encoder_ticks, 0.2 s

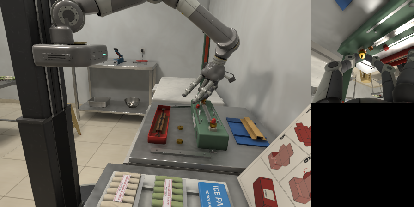R joints -30 64 -36 76 26 82 89, 649 152 106, -23 21 -95, -67 -74 0, 13, tips 0 -19 176, 30 124 157, 0 17 178, -30 125 156. Torso joints 945. Base. Camera 499 -794 366, -10 94 -32, 99 11 3
1710,2773,1640,2918,2346,2981,3055,13,0,-19,176,30,124,157,0,17,178,-30,125,156,945,0,0,2048

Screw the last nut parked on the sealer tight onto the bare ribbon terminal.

1665,2757,1578,3021,2512,2918,3245,13,0,-19,176,30,124,157,0,17,178,-30,125,157,943,0,0,2048
